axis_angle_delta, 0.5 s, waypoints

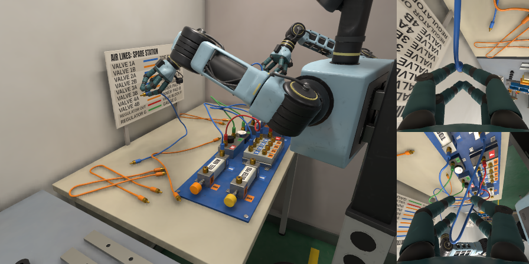R 394 -231 289, 11 64 -76, -98 17 0, 26, tips 18 -21 131, 19 21 131, -19 21 131, -19 -21 131. L 638 229 272, 39 64 -67, -92 24 -31, 7, tips 18 5 129, 19 -18 132, -19 -4 130, -19 5 130. Base. Camera -144 724 495, 66 -64 -40, -70 -71 -2

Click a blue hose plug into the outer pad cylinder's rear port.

right position: 0.0 0.0 0.0; rotation: -0.87 0.10 -0.48 0.1; gripper: 2.6; middle: 0.0 -0.1 0.0; ring: 0.0 0.0 0.0
left position: -1.9 -2.6 14.0; rotation: -0.70 -0.60 0.40 44.2; gripper: 0.0; thumb: 0.0 -2.8 -2.0; index: 0.0 5.0 -4.0; middle: 0.0 4.0 -3.7; ring: 0.0 -3.9 -3.7
base: 0.0 0.0 0.0
